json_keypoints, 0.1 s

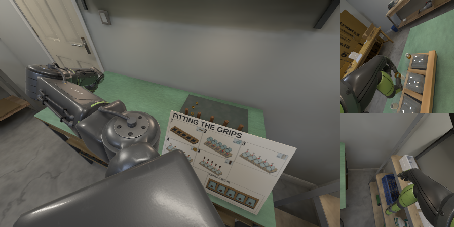R 505 -189 506, 0 0 -100, 100 0 0, 96, tips 15 -12 123, 21 106 124, 4 106 125, -13 107 122, -28 104 102. L -182 756 113, -11 -7 -99, 99 -10 -11, 6, tips 18 -32 106, 18 -61 107, 6 -45 62, -11 -43 56, -22 -42 51. Base. Head 66 46. Camera 52 76 615, 28 63 -72, 91 -41 0
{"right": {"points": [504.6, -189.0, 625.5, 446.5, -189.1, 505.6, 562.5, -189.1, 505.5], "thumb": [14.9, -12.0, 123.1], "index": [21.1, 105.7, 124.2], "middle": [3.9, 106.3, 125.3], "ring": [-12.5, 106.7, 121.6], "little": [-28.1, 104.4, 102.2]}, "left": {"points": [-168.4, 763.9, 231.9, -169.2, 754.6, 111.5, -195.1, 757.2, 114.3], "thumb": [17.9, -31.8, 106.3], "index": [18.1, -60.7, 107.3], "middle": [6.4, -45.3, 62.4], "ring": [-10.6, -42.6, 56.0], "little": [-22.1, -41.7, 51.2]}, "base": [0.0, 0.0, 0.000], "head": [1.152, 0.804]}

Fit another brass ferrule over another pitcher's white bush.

{"right": {"points": [505.0, -188.8, 625.4, 446.8, -188.9, 505.5, 562.8, -188.9, 505.3]}, "left": {"points": [-161.8, 769.0, 228.0, -172.8, 753.9, 109.0, -192.4, 756.1, 112.2], "thumb": [17.6, -34.9, 104.4], "index": [18.9, -53.8, 104.1], "middle": [6.4, -45.3, 62.3], "ring": [-10.3, -42.5, 56.1], "little": [-21.5, -41.3, 51.5]}, "base": [0.1, 0.0, 0.000], "head": [1.150, 0.803]}
